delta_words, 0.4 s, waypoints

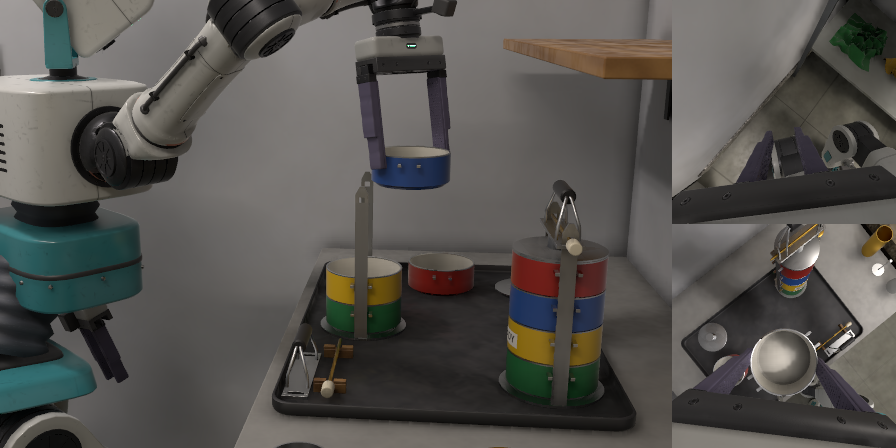R 107 183 1166, 11 98 -14, -79 1 -61, 111. L -436 676 1528, 36 93 5, 64 -21 -74, 40. Base. Camera 1265, 0 24 97, 100 0 0

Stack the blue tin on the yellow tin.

R left 59 up 23 away 7 ccw 1 close 10 L right 0 tipaway 0 B500500500
